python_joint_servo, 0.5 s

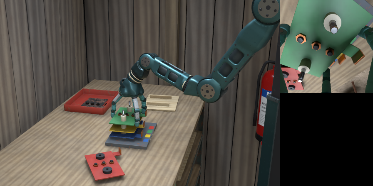R joints 61 25 86 13 -73 161, 346 -424 939, 0 0 -100, -75 66 0, 128, tips 0 -78 153, 61 35 153, -59 34 153. Torso joints 771. Base. Camera 1003 844 1555, -45 -82 -34, -88 48 0
arm.servo_j([1.057, 0.434, 1.499, 0.227, -1.269, 2.809])
arm.gripper.move(0.128)
arm.move_thumb(0.000, -0.078, 0.153)
arm.move_index(0.061, 0.035, 0.153)
arm.move_middle(-0.059, 0.034, 0.153)
torso.move(0.771)
base.move(0.000, 0.000, 0.000)

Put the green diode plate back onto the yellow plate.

arm.servo_j([1.057, 0.430, 1.479, 0.229, -1.244, 2.803])
arm.gripper.move(0.131)
arm.move_thumb(0.000, -0.080, 0.153)
arm.move_index(0.063, 0.036, 0.154)
arm.move_middle(-0.061, 0.035, 0.153)
